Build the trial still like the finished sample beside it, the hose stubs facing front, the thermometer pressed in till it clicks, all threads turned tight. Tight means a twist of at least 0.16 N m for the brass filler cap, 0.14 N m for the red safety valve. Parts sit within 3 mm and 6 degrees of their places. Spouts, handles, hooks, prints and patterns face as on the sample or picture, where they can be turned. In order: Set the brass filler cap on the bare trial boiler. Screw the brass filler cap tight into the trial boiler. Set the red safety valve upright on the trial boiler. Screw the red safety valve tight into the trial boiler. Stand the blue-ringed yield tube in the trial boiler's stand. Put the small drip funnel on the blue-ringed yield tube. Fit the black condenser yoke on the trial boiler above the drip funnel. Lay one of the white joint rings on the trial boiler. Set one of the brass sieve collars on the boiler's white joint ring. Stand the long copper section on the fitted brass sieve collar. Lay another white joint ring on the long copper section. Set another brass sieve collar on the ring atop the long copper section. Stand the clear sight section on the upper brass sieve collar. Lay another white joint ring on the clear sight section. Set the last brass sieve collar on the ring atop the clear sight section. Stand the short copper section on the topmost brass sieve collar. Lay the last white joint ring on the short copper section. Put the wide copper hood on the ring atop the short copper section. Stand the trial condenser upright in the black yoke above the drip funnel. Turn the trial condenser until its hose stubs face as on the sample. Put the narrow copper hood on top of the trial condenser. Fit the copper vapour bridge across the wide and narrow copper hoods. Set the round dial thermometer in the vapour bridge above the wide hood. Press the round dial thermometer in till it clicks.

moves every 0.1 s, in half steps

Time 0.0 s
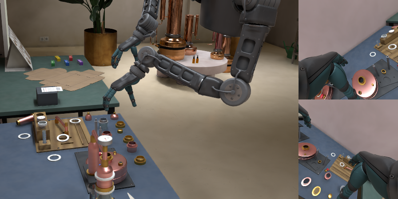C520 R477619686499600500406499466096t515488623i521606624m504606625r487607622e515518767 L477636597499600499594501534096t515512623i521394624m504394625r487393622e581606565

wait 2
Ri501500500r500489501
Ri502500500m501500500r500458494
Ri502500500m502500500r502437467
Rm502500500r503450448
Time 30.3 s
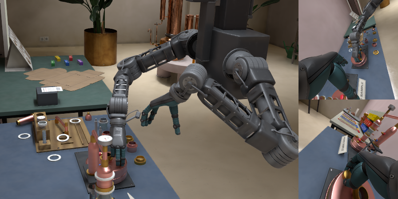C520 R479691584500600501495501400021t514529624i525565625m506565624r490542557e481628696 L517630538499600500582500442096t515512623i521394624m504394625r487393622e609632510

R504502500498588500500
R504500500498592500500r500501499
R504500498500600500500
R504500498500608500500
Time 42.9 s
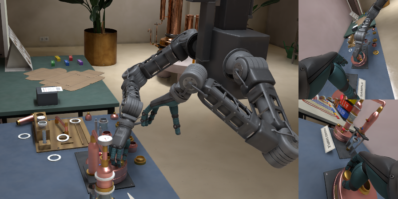C520 R479692585499600501462500407033t515523624i524571626m506571625r490540566e488639697 L517630538499600500582500442096t515512623i521394624m504394625r487393622e609632510

R498500500498408498500
R500500500500414498500
R500498498500418498500e477458477
R500498498500418500500
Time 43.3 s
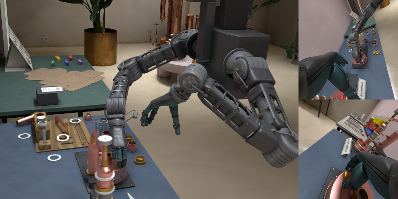C520 R479692584499600500522501402033t515523624i524571626m506571625r490540566e482629696 L517630538499600500582500442096t515512623i521394624m504394625r487393622e609632510

R498498498498416500500
R500500498500410498500
R502500498500402498500
R502500498500396500500
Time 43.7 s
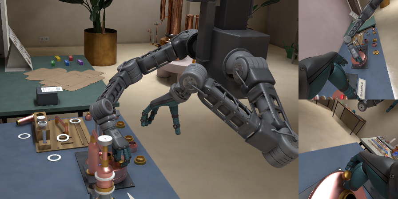C520 R479692584500600500576500435033t515523624i524571626m506571625r490540566e482628683 L517630538499600500582500442096t515512623i521394624m504394625r487393622e609631510

R500500498498394500500
R500500498500396500500e528464383
R500500498500396502500t500502501i500496500m501498501
R500498498500408502500t500504501i500495500m501496501
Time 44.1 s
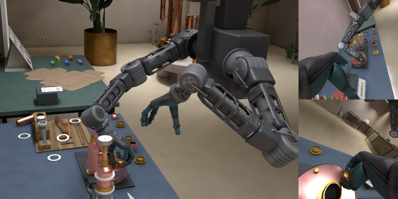C520 R479692584500600499600500503031t515524624i524569626m506570625r490540566e488622660 L517630538499600499582500442096t515512623i521394624m504394625r487393622e609631510

R500500500500426502500t500504500i500494500m500496500
R500500502502454502500t500505500i500495500m500494500
R498500502502482502500t500503499i500499499m500498499
R498500500500518502500t500509498i499497499m500497499r500500499e483498519
